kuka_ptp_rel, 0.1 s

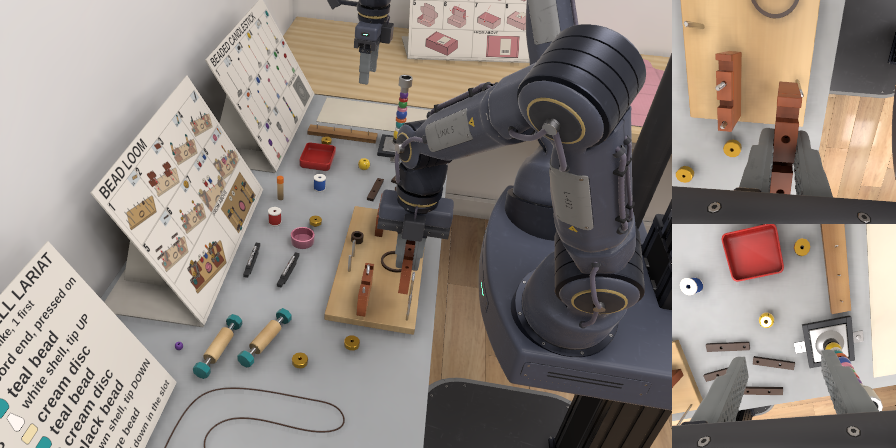R joints 6 20 -15 84 -15 70 -9, 461 -401 231, 1 0 -100, -11 -99 0, 60. L joints 0 21 29 128 -37 51 -33, 316 109 139, 1 1 -100, -100 1 -1, 15. Torso joints 512. Base. Camera 324 891 813, 11 -78 -62, -98 -18 4

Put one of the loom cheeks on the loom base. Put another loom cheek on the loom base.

R: PTP_REL {A1 0.00, A2 0.03, A3 0.00, A4 -0.05, A5 0.01, A6 0.03, A7 0.00}
L: PTP_REL {A1 -0.86, A2 0.46, A3 0.10, A4 0.30, A5 -0.30, A6 -0.27, A7 1.39}
L: GRIP(0.0)
